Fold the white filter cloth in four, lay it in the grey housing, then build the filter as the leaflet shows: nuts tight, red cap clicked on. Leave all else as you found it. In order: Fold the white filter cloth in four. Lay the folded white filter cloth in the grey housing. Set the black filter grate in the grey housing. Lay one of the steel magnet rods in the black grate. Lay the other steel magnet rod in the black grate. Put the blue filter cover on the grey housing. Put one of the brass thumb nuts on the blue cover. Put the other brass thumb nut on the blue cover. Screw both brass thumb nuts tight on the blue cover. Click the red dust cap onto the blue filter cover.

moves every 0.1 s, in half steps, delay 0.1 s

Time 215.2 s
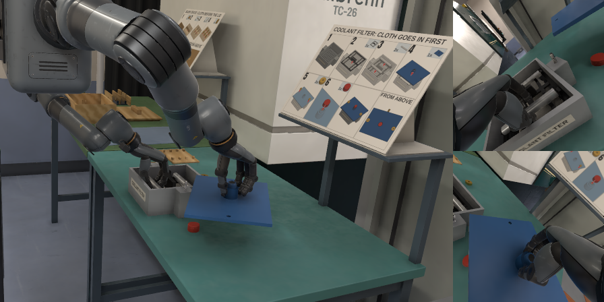C516 R517603529501600500574499567027t517522624i525567625m506565625r486559621e477516434 L462628587511599505412512455015t516470623i525439625m506438624r486440620e363569628

L500502502t501494499i500503499m500501500r500501500
Lt500501500i500499500m500499500r500499500
R498496506 L500496502t500501500m500498500
R488498531500492500500 L500468502t500501500i500498500m500497500r500498500
R479498558500484500500 L500436502t500501500i500497500m500496500r500497500
R470498581500480500500 L497414510t500504500i501494500m500495500r499494500e498486520
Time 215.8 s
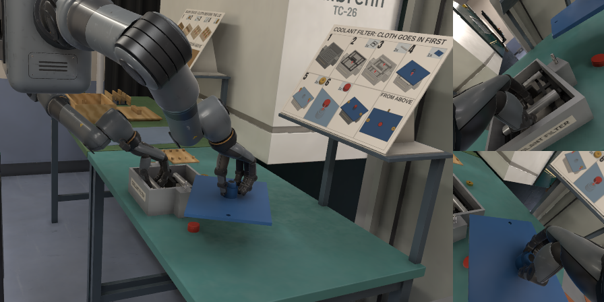C516 R515604533500600500571499570027t517522624i525567625m506565625r486559621e479520436 L462623588511599506412513455019t516472624i525437625m506436624r486438620e363568628

R465498593500478500500 L494408527t500509500i501489500m500490500r499489501e494476531
R464498599500474498500 L489436561498500504500t500514499i501486500m500485500r499488501e479458544
R464498601500474500500 L485472591t501513499i501487500m500487500r499487501e464440553
R464498601500476500500 L483492606498500504500t501508500r499490500e456426556
R464498599500476500500 L483498610498500504500e458420552
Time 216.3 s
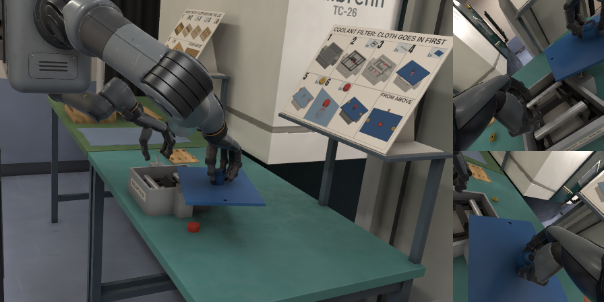C516 R506604559500600500554500584027t517522624i525567625m506565625r486559621e489534453 L460607603509599504411510455050t517487623i527420625m506420624r485422621e356555640

R464498597500474500500 L483500610498500504500e464416545
R465498593502476500500 L483500608498500504500e469414539
R472498581502480500500 L483504608498498504500e475418532
R479498560502484500500 L483512608498498504500
R486496531 L482526604
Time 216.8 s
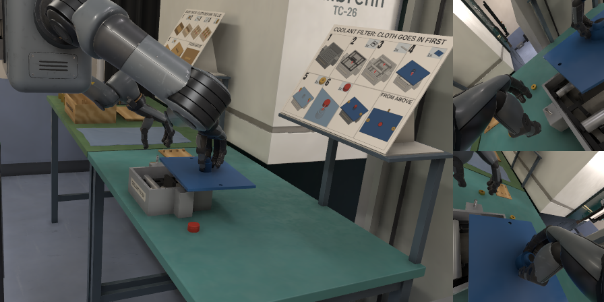C516 R498605582500600500537500593027t517522624i525567625m506565625r486559621e495540470 L455608629505600502411506455054t517489624i527418625m506418624r484418621e350537649

R495496508 L484540600498500504500
R498496498500500500500 L484546596
R500496498 L486548595500500502500
L485554591498498504500
L488556579
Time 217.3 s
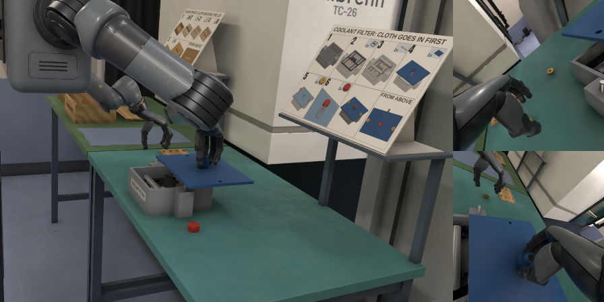C516 R496605586500600500533499594027t517522624i525567625m506565625r486559621e496541473 L451620659501600500411501454054t517489624i527418625m506418624r484418621e349530652

L492556549
L495554518
L498532502e510522495
Le506504502
hold
